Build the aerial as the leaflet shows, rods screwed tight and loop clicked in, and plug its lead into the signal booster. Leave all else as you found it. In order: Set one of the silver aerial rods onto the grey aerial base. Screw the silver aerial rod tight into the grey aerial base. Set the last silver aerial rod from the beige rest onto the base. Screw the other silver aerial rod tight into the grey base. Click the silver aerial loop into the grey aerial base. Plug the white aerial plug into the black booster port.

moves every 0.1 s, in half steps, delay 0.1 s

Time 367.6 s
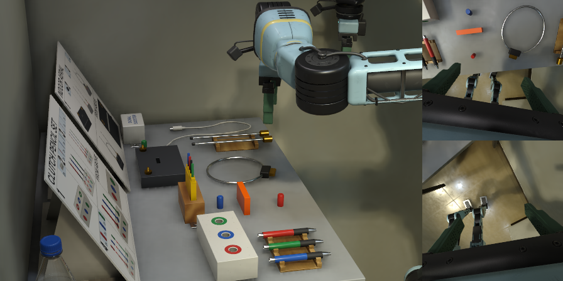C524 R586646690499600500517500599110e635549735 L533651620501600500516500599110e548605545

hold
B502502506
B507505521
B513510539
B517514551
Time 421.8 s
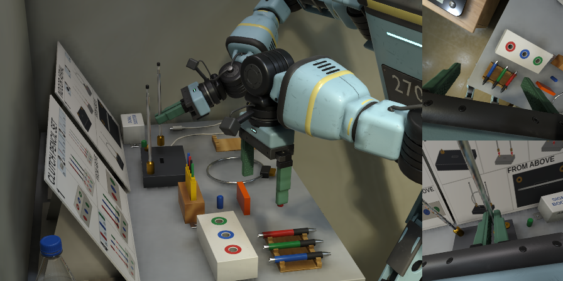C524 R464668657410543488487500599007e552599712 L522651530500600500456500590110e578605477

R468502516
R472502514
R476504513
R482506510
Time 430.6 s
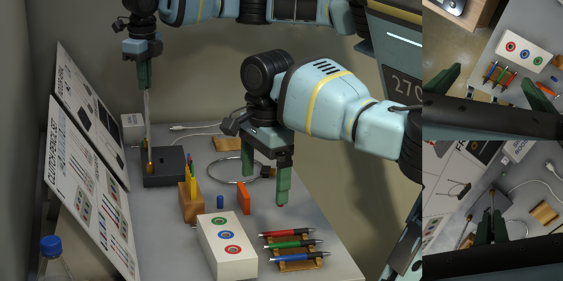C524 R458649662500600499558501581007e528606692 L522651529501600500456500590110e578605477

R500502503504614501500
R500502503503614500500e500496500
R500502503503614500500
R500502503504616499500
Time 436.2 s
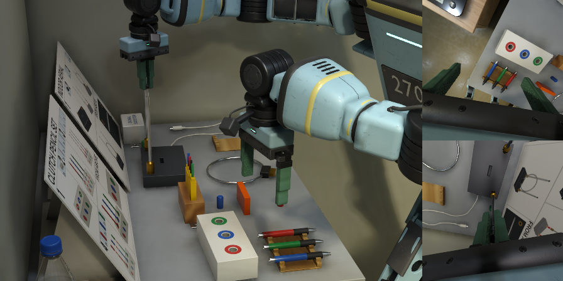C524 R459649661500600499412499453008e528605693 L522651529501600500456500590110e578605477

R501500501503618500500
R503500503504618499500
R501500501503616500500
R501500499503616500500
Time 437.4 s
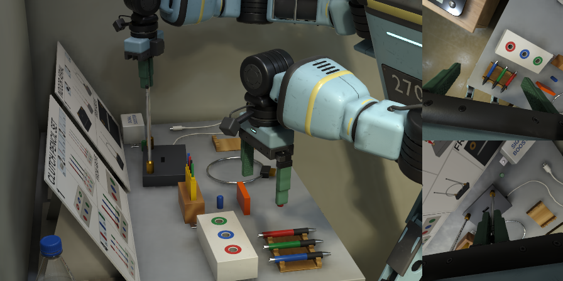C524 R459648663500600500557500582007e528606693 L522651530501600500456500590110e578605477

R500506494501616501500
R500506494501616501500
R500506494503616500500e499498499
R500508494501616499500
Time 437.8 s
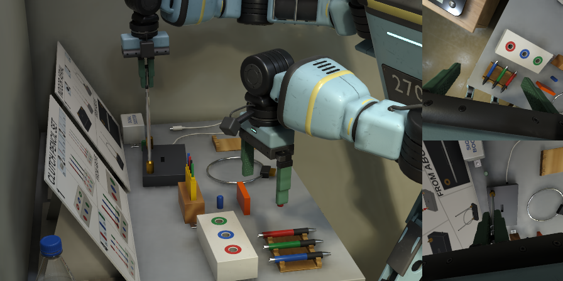C524 R459648663500600500600500508008e529607693 L522651530501600500456500590110e578605477

R500506494501616499497
R500506494501608499500
R500506494501574499500
R500504494500534500510
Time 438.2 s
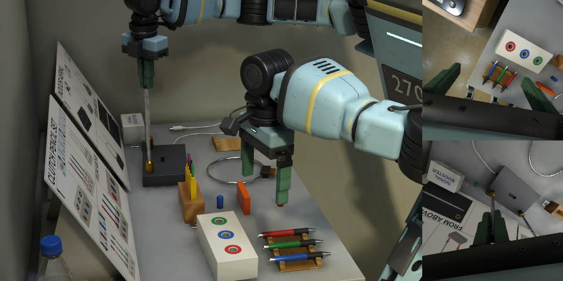C524 R459649662500600500574500433007e528607693 L522651530501600500456500590110e578605477

R500504494500512500500
R500502497
hold
hold
hold
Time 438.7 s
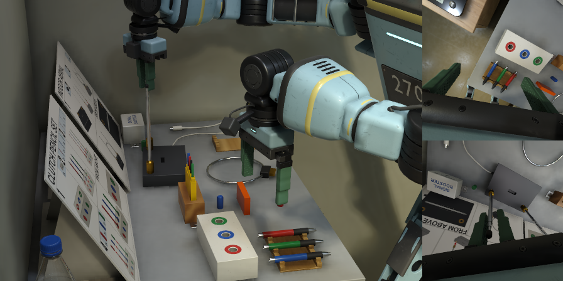C524 R459649662500600500568500426017e528607693 L522651530500600500456500590110e578605477

hold
R500500500500452500500
R501500501499404499500
R501500501499388499500e499492501
R501502501499388499500
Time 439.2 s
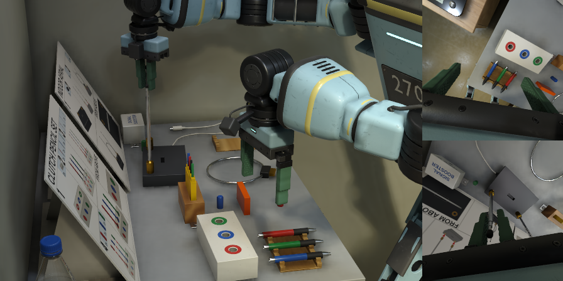C524 R460649662500600500589500454017e528607693 L522651529501600500456500590110e578605477

R501500501499388499500
R501500501499388499500
R500500503499388499500
R500502503499386499500
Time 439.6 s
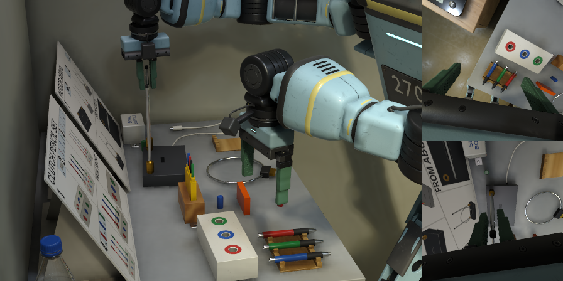C524 R460649662500600500593500536017e528606693 L522651530501600500456500590110e578605477

R500502500499386499500
R500500500497386500500e504494504
R501500501497388500500
R501500501499388499500
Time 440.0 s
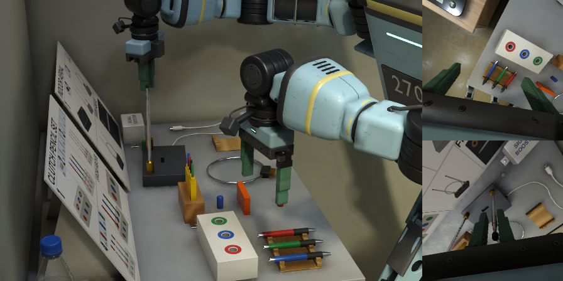C524 R460650662500600500533500594017e529606694 L522651530501600500456500590110e578605477

R501502499499386499500
R500500500499388499500
R501500501499388499500e499490501
R501500501499386499500
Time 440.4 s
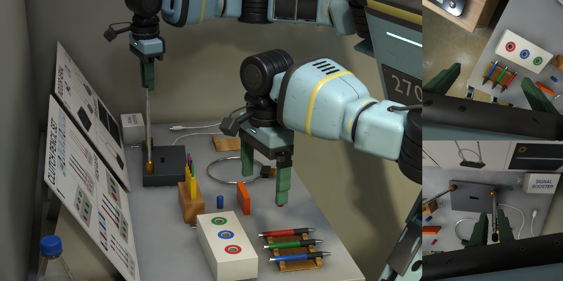C524 R460649662500600500451500587017e529606694 L522651529501600500456500590110e578605477

R500500503499386501500
R500502500497388500500
R501502501499388499500
R501500501499388499500
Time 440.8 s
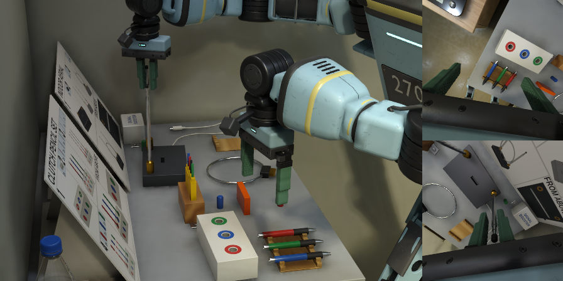C524 R460650663500600499402500521017e529605694 L522651530501600500456500590110e578605477

R501500501500388500500
R500500500500388500500
R500500500499386499500
R500500500499388499500e501492501
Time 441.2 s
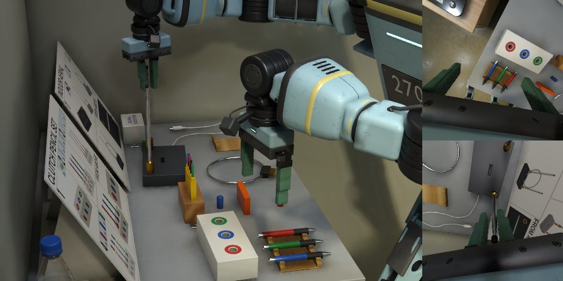C524 R460650663500600500420500440017e529605694 L522651530501600500456500590110e578605477

R501500501497388500500
R501500501497386500500
R501502501499388499490
R500500500499422499500
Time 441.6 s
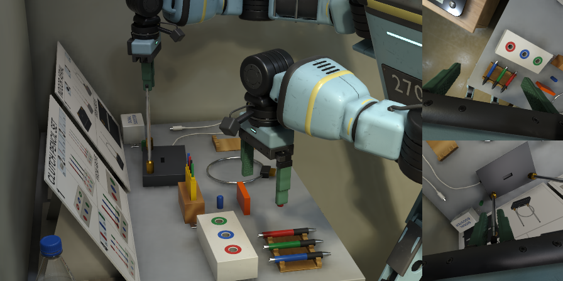C524 R461650663500600500493500400017e530604695 L522651530501600500456500590110e578605477

R500500500500466500500
hold
R500500500500502500500
R500500500500536500497
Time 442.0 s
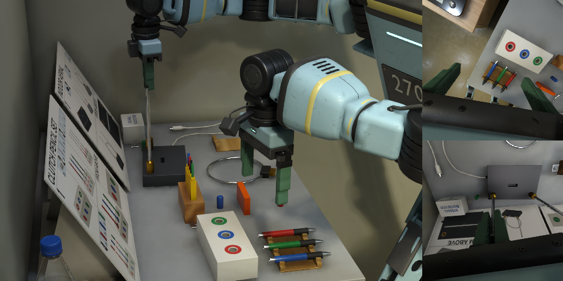C524 R461650663500600500528500404008e530604695 L522651530501600500456500590110e578605477

R500500500501582501500
R500500500503610500500
R499500501503616500500e500496500
R500502503504618501500
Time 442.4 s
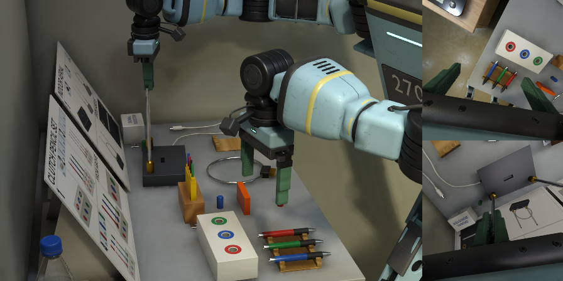C524 R461650663501600499478499403007e530605694 L522651529501600500456500590110e578605477

R501502504504618501500
R500502506506616500500
R500502506504618499500
R501502504504618499500
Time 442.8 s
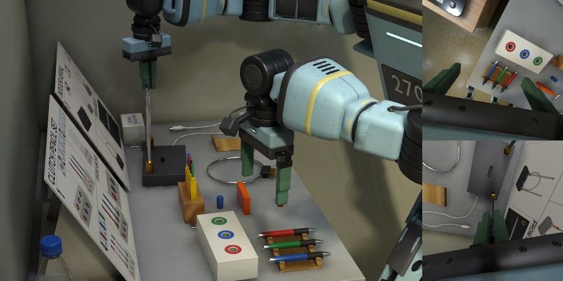C524 R460650663500600498411499455007e530605695 L522651529501600500456500590110e578605477

R504502504504616499500
R504502504504616499500e500498500
R503502503504616499500
R503502500503618497500
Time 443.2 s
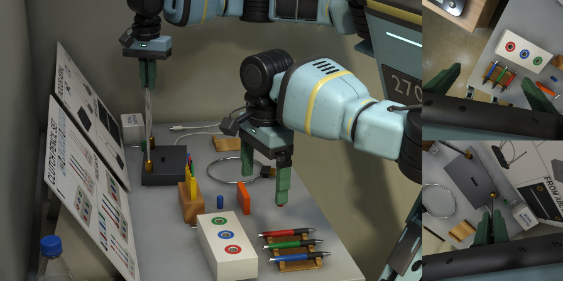C524 R460650663499600499409500541007e530605695 L522651530501600500456500590110e578605477

R501502499503618497500
R500502497501616499500e497498497
R500502497501616499500
R501502496501616499500
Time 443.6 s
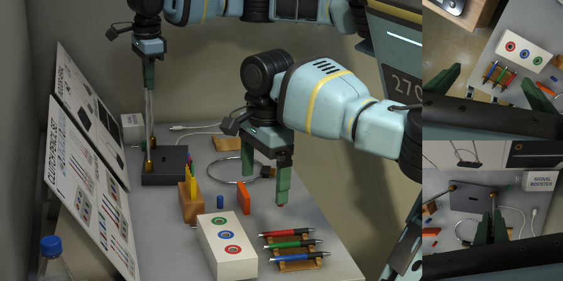C524 R461650664499600500474500597007e530605695 L522651530501600500456500590110e578605477

R501502493501616499500
R501504493501616499500
R500504494500616500500
R500506494500616500500e499500499
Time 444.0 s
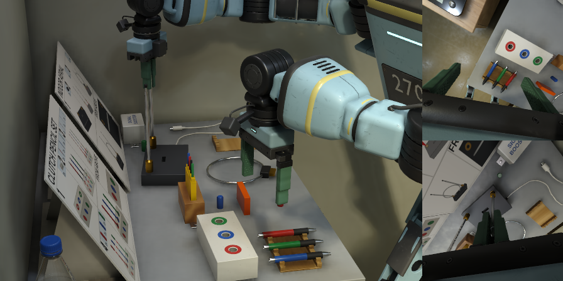C524 R461649664500600500558500581007e530606695 L522651530501600500456500590110e578605477

R500506492500616500500
R500506492500616500500
R500506492500616500500
R500506492500616500500
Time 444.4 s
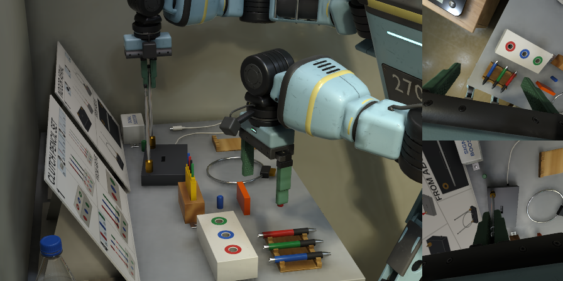C524 R461649664499600501600501507007e530606695 L522651530500600500456500590110e578605477

R500508492500614500500e493500496
R500508492499586499500
R499506493499546499510
R499506493500516497500
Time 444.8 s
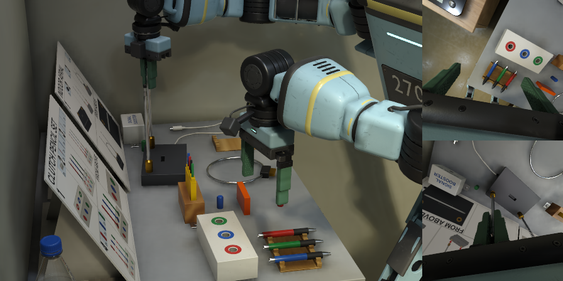C524 R461649664499600500575501433007e530606695 L523651530501600500456500590110e578605477

hold
R500500497500500500500
hold
hold
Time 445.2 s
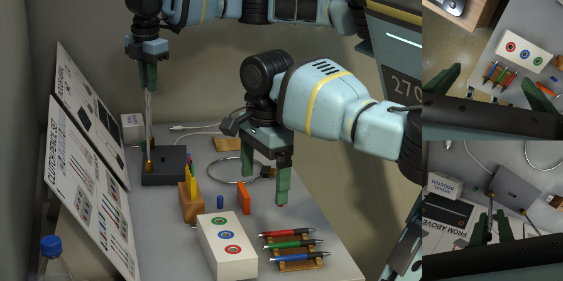C524 R460650663500600500569500428017e529607694 L522651529501600500456500590110e578605477

hold
R500502500499452499500
R501502501499406499500
R501500501499390499500
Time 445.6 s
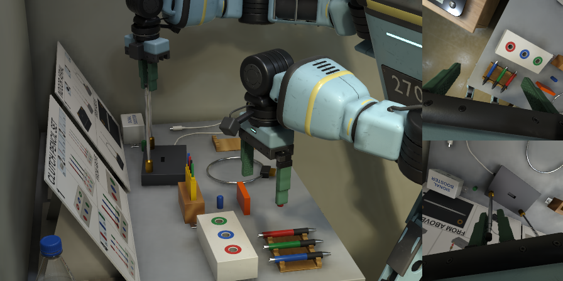C524 R461650663500600500579500439017e530607694 L522651529501600500456500590110e578605477

R501500501499388499500
R501500501499384499500e501494501
R501500501499382499500
R499500501499384499500
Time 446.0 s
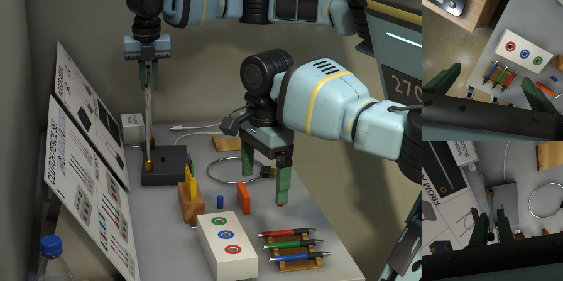C524 R461650663501600500598499519017e530606695 L522651530501600500456500590110e578605477

R501502501499382499500
R501500501497382497500
R501500501499382499500
R499500501499382499500e499490501
